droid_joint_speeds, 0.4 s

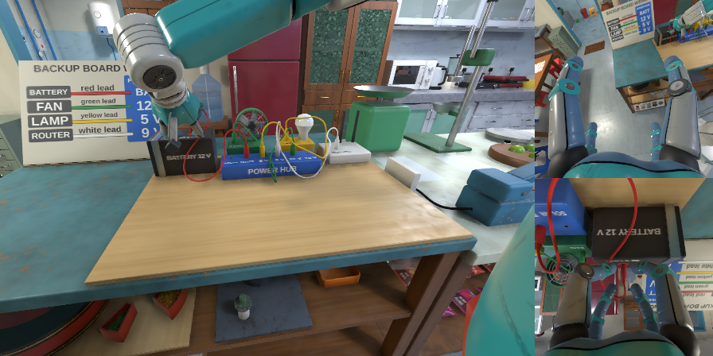R joints 84 45 -94 90 41 -80 67, 625 -278 138, 64 -44 -64, 77 31 56, 33, tips 0 -23 123, 23 0 123, 0 23 123, -23 0 123. L joints 5 75 51 131 -74 81 -51, 341 368 429, 72 -48 -50, -29 -86 42, 126, tips 0 73 123, 73 0 123, 0 -73 123, -73 0 123. Torso joints 469. Base. Head -44 28. Camera 142 -63 270, 64 -61 -47, -69 -72 0

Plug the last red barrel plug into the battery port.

[0.23, 0.06, 0.07, 0.51, 0.20, -0.42, 0.19, 0.73, 0.000, 0.000, 0.000, 0.000, 0.000, 0.000, 0.000, 0.000, 0.000, 0.000, 0.000, 0.000, 0.00, 0.00, -0.01, 0.00, 0.00, 0.00, 0.00, 0.00, 0.000, 0.000, 0.000, 0.000, 0.000, 0.000, 0.000, 0.000, 0.000, 0.000, 0.000, 0.000, 0.002, 0.000, 0.000, 0.000, 0.00, 0.00]
